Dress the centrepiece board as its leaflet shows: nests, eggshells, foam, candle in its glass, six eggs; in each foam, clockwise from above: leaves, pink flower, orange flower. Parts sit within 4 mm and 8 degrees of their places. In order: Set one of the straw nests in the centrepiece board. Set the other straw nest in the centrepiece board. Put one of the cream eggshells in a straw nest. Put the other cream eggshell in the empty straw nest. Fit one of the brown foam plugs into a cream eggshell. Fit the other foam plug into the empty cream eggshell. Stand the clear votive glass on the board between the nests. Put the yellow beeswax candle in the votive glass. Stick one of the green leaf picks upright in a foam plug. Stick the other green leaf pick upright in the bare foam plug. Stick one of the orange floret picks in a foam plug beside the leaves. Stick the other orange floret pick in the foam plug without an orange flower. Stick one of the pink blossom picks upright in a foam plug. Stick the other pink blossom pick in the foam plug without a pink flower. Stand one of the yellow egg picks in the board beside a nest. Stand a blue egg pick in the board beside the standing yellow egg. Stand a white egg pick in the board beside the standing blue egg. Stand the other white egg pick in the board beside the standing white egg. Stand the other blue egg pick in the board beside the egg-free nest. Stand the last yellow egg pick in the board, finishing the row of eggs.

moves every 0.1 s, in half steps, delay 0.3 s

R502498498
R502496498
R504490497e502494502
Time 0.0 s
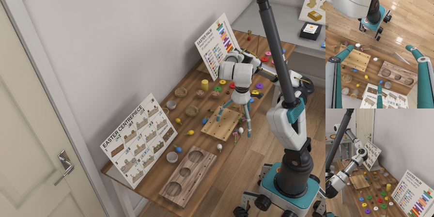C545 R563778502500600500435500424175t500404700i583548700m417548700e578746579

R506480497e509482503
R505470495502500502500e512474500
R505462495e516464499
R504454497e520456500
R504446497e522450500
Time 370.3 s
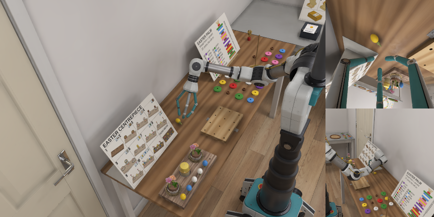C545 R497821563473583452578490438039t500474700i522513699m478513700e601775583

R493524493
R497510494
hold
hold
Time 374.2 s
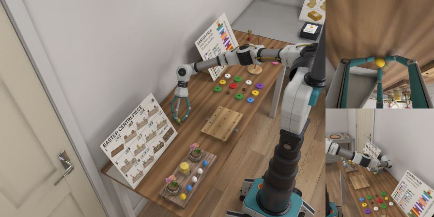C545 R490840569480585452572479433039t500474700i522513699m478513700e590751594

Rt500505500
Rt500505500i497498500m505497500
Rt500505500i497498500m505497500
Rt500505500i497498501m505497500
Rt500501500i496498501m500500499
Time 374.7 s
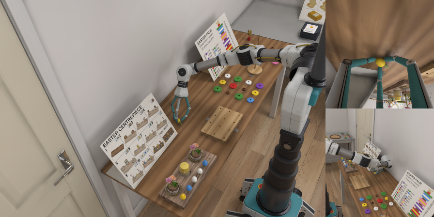C545 R490840569480585452572479433029t500479700i519511699m483510700e590751594

Rt500503499i497498499m505497498
Rt500507497i492495496m511494496
Ri494496497m510494497
Rt500506498
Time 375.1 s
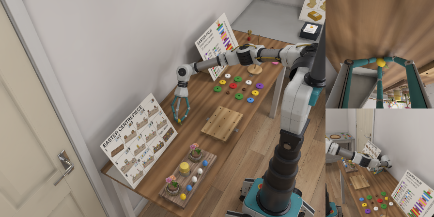C545 R490840569480585452572479433026t500481700i517510700m483510700e590751594

R502490498t500505499i493496498
R502480498
R502468498
R501464496
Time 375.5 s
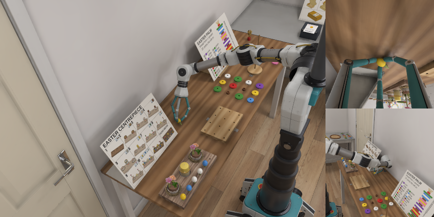C545 R490840569480585452572479433024t500483699i517510699m485509700e590751594

R500466498
R499472496
R500482498
hold
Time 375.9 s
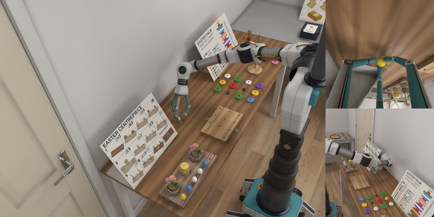C545 R490834569480585452572480433024t500482699i517510699m485509700e591748596

R502496498
hold
hold
R503480493500498502500
R504460489501496504500i493497498m508496498
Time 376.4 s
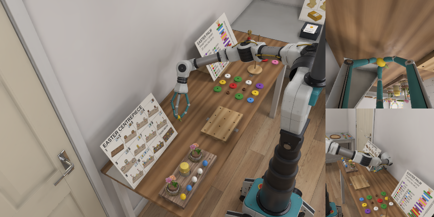C545 R490833569480585452572479433024t500482699i517510699m485509700e591747597

R513434479500486512500
R521418468498478521500
R530410452497466531500
R536414441497460539500i492496498m509495497
R542430430500456547500t500506498i491495497m510494496
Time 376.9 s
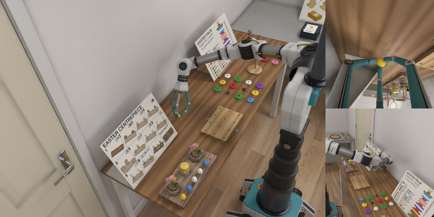C545 R491823566478584451577484439024t500483699i517510699m485509700e595744601

R547448423501454551500t500507498i490495496m511494496
R549464418501452553500m512494496
R548476416501454555500
R548486416504454558500i490495497
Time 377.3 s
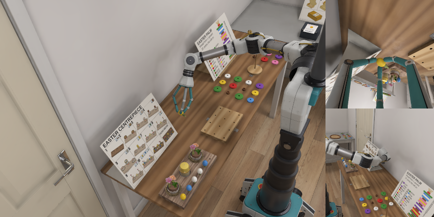C545 R497811556471578445590504457024t500483699i517510699m485509700e608743608

R550492416504456560500
R550496416507458562500
R550500414507460564500
R548502416509462565500
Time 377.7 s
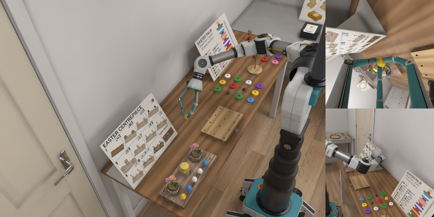C545 R506806539462566436590541488023t500483699i517510699m485509700e619751609

R548504414511464565500
R548506414511466565500e561558475
R550510412513468565500
R551512410513472565500
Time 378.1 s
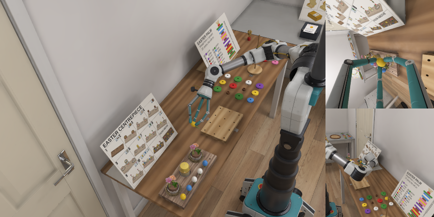C545 R513806526455555430571570509023t500483699i517510699m485509700e631761606

R553518407513476565500
R552530405513478563500
R549546410514482556500
R538564430513486549500
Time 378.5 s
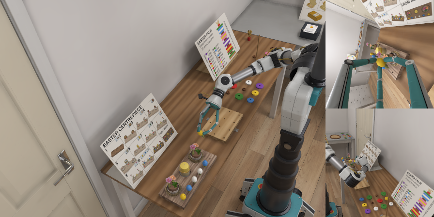C545 R523807508448540424531591527023t500483699i517510699m485509700e641772600

R526576451511490537500t500505499i491496498m510495497
R516572473506494523500t500504499i493497498m509496497
R506556487
R501532496
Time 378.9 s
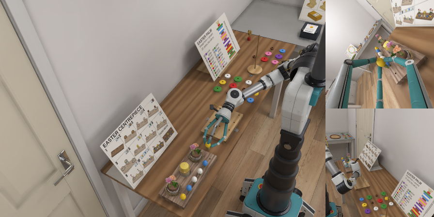C545 R529815496445530422501594535023t500483699i517510699m485509700e651786586

R500514498502500502500
hold
hold
hold
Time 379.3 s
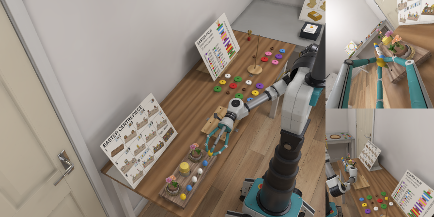C545 R531824493445527421494593537024t500483699i517510699m485509700e653791580

R502498498
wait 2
R501502504502500498500
R502504510
R501506508502500498500
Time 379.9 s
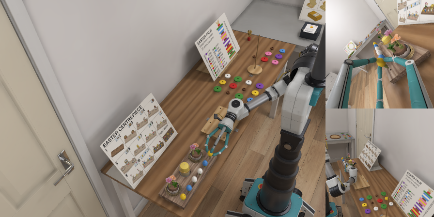C545 R531824494445528421493593537024t500483699i517510699m485509700e653791580

R500508500
R499508492
R498508488
R499510492
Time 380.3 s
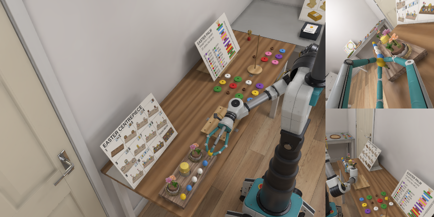C545 R531826495445529422494592538024t500483699i517510699m485509700e653790581

R499512496
R502512498
R502510498
R500508498
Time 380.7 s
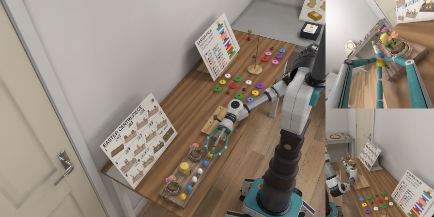C545 R531828494445529422494592538024t500483699i517510699m485509700e653791580

R500506498
hold
hold
hold
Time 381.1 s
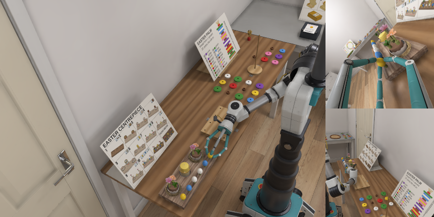C545 R531830494445529422494592538024t500483699i517510699m485509700e653792579

Rt500503499i494497498m506497498
Rt500501500i498499500m502499500
Rt500499500i501500500m499500500
Rt500499500i501501500m499501500
Rt500498500i502501500m499501500
Rt500497500i502501500m498501500
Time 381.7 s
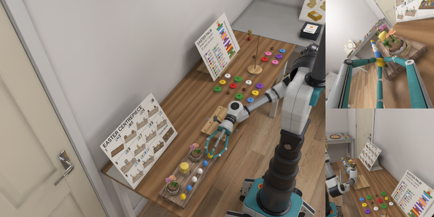C545 R531830494445529422494592538026t500482699i518511699m484510700e653792578

Rt500494500i505503500m494503500
Rt500492500i507504500m492504500
Rt500493500i504502500
Ri502501500
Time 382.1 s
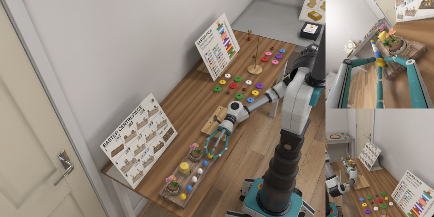C545 R531830494445529422494592538035t500477699i522513699m480512700e653792578

Rm499501499
hold
R500498500
R502494510
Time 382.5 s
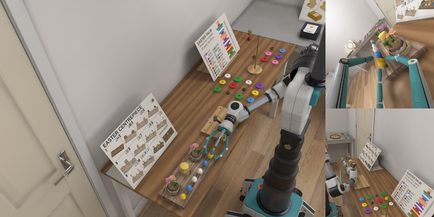C545 R531830494445529422494592538045t500471699i525515699m475514700e653792579

R506486523
R510474533
R513458536
R511428529
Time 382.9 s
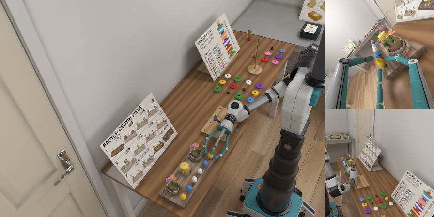C545 R531829496445529422495592538045t500471699i525515699m475515699e654791579

R507402519
R503392508
R502402500
R501424496e490464538
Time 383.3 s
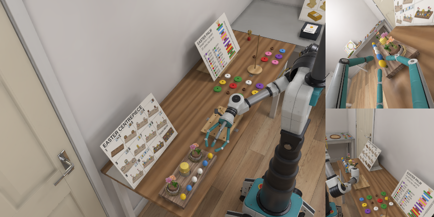C545 R533816502445529422495592538045t500471699i525515699m475515699e656786587

R501446496
R502470498
hold
hold
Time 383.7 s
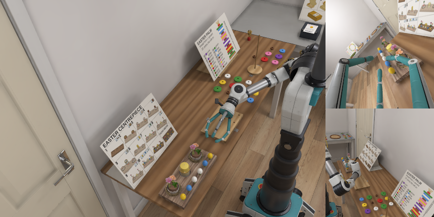C545 R533803502445529422495592538045t500471699i525515699m475515699e654779594

R499496496
hold
hold
hold
